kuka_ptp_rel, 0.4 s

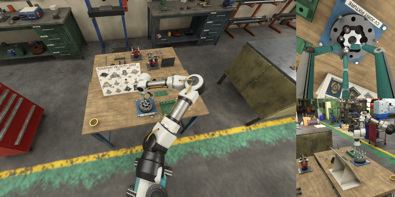R joints 49 128 -68 123 104 -64 -27, 214 -643 77, 0 0 -100, 91 42 0, 31, tips 0 -22 199, 19 11 199, -19 11 199. Torso joints 313. Base. Head -76 56. Camera 46 -81 987, 14 -54 -83, -97 -24 0

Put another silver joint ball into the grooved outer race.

PTP_REL {A1 0.17, A2 0.57, A3 1.03, A4 0.17, A5 0.81, A6 -0.97, A7 -0.17}
GRIP(25.8)
SET_thumb({thumb_x 0.0, thumb_y 3.0, thumb_z 0.0})
SET_index({index_x -3.6, index_y -2.3, index_z -0.1})
SET_middle({middle_x 3.1, middle_y -1.9, middle_z 0.1})
